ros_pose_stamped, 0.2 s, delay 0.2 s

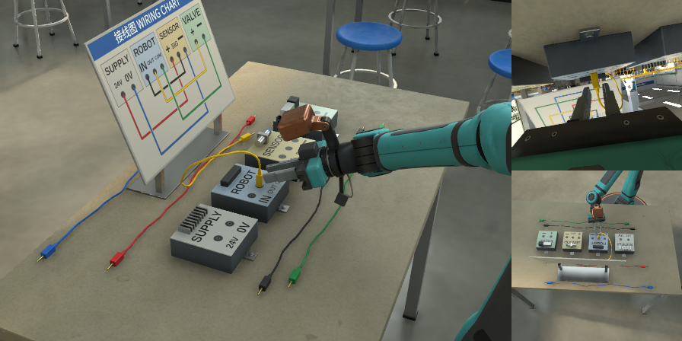R 529 -184 81, 90 21 -37, -23 97 -1, 22. Camera 40 865 835, 38 -75 -54, -89 -45 1
pose: {position: {x: 0.5287, y: -0.1836, z: 0.0808}, orientation: {x: -0.100, y: 0.821, z: 0.063, w: 0.559}}
gripper: {position: 0.0218}

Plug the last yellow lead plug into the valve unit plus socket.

pose: {position: {x: 0.5100, y: -0.1946, z: 0.1414}, orientation: {x: -0.204, y: 0.854, z: 0.030, w: 0.477}}
gripper: {position: 0.0248}
